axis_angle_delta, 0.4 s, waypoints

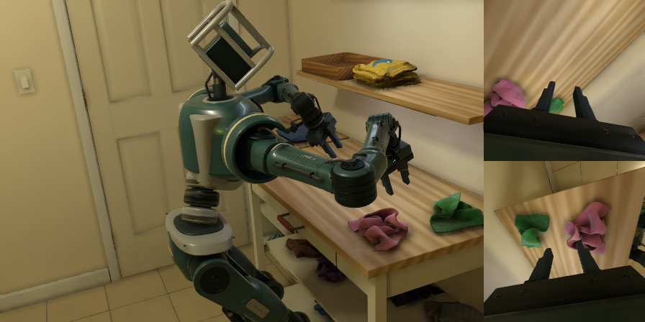R 424 -283 957, 36 16 -92, -93 1 -37, 46. L 411 26 976, 54 2 -84, 75 44 50, 36. Base. Camera -376 -1358 1524, 30 89 -33, 93 -35 -9

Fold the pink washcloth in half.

right position: 0.9 -0.3 -3.3; rotation: 0.46 0.86 0.21 11.6; gripper: 4.3
left position: -2.5 -7.6 -5.5; rotation: -0.54 0.12 0.84 27.1; gripper: 3.3
base: 0.0 0.0 0.0
